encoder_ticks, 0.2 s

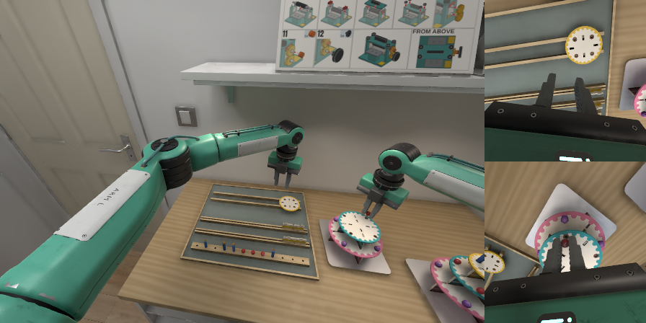R joints 88 54 -89 96 89 -90 -93, 614 -333 138, 0 0 -100, -71 -71 0, 12. L joints 91 1 -93 56 93 -88 37, 704 -53 148, -1 0 -100, -31 -95 0, 30. Torso joints 660. Base. Camera 145 11 610, 82 13 -55, 15 -99 0
3049,2666,1039,3142,3057,1029,987,12,3087,2065,995,2690,3102,1041,2466,30,660,0,0,2048

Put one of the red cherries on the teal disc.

3047,2668,1038,3145,3056,1031,988,8,3087,2065,995,2690,3102,1041,2466,30,660,0,0,2048
